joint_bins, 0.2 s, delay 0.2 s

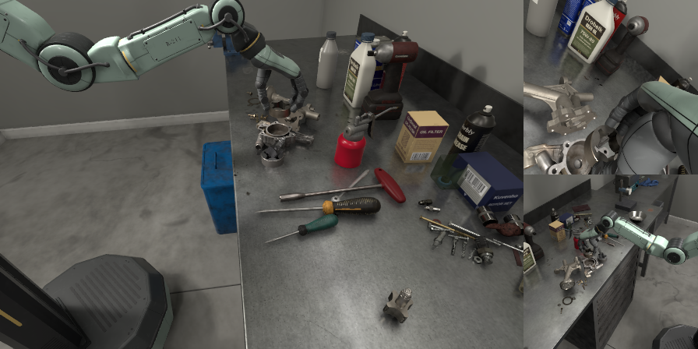R joints 41 38 70 0 -72 0, 650 -473 125, -1 0 -100, 75 -66 0, 53, tips 19 22 149, 28 94 150, 5 94 150, -16 87 146. Torso joints 763. Camera 72 -874 483, 58 47 -66, 61 -79 -3

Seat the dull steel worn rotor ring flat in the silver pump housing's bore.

127 142 96 128 126 129 86 128 128 128 128 128 128 128 128 128 128 128 128 128
